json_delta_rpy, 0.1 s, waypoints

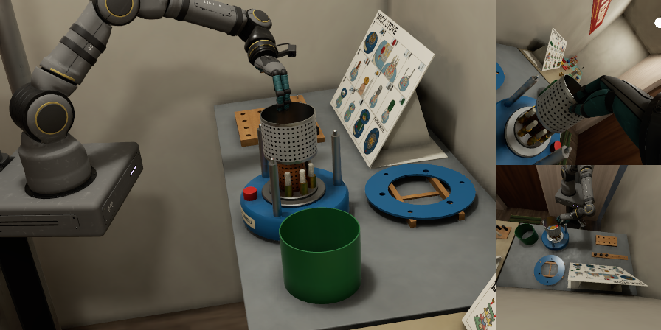R 527 116 231, 12 -42 -90, 32 -84 43, 0, tips 13 36 105, 20 47 105, 5 45 106. Base. Camera 679 -1088 734, -17 87 -46, 98 14 -10

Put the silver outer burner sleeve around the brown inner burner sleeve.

{"arm": {"position": {"x": -0.2, "y": -0.2, "z": -37.3}, "rotation": {"roll": -0.9, "pitch": -0.1, "yaw": 0.2}, "thumb": {"thumb_x": 2.7, "thumb_y": 19.2, "thumb_z": -8.1}, "index": {"index_x": -2.5, "index_y": -9.3, "index_z": -4.0}, "middle": {"middle_x": -0.8, "middle_y": -10.9, "middle_z": -6.1}}, "base": {"forward": -0.8, "left": -0.2, "turn_left": 0.0}}
